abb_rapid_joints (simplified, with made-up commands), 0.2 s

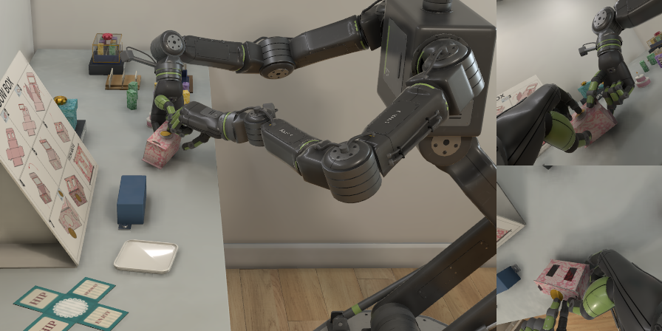R joints 65 15 -44 55 79 -90 96, 590 -24 877, -25 91 -32, 26 -26 -93, 32, tips 14 21 124, 15 90 126, 6 45 63, -10 43 56, -22 42 51. L joints 62 41 -81 108 -7 -35 83, 569 25 890, 54 -40 -74, -66 34 -67, 20, tips 15 -22 125, 15 -72 125, 6 -44 75, -10 -40 66, -21 -39 60. Torso joints 342. Base. Camera 570 1713 1576, -8 -91 -41, -100 8 4
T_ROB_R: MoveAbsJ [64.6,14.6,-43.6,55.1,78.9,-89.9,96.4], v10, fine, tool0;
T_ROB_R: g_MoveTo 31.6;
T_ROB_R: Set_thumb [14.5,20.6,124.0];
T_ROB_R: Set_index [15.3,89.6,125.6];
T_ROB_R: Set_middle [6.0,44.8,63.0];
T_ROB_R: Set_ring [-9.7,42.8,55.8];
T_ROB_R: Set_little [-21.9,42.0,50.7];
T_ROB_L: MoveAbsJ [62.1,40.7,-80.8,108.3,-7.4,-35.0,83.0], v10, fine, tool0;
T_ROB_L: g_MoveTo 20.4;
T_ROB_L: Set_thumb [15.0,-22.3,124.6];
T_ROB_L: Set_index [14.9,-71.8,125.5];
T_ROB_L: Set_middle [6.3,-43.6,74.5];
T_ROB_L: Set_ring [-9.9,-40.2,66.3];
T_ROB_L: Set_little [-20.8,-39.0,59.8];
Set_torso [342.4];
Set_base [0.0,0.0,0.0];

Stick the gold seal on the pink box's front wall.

T_ROB_R: MoveAbsJ [64.6,14.6,-43.6,55.1,79.0,-89.8,96.4], v10, fine, tool0;
T_ROB_R: g_MoveTo 17.0;
T_ROB_R: Set_thumb [15.5,29.8,122.4];
T_ROB_R: Set_index [15.7,78.7,125.6];
T_ROB_R: Set_middle [6.0,44.3,63.3];
T_ROB_R: Set_ring [-9.8,43.0,55.7];
T_ROB_R: Set_little [-21.4,41.6,51.2];
T_ROB_L: MoveAbsJ [61.8,40.6,-80.8,108.3,-7.6,-35.1,83.0], v20, fine, tool0;
T_ROB_L: g_MoveTo 19.9;
T_ROB_L: Set_thumb [15.2,-22.4,124.8];
T_ROB_L: Set_index [14.5,-71.0,125.4];
T_ROB_L: Set_middle [6.4,-43.7,74.5];
T_ROB_L: Set_ring [-10.0,-40.2,66.4];
T_ROB_L: Set_little [-21.2,-39.0,60.1];
Set_base [0.1,0.0,0.0];
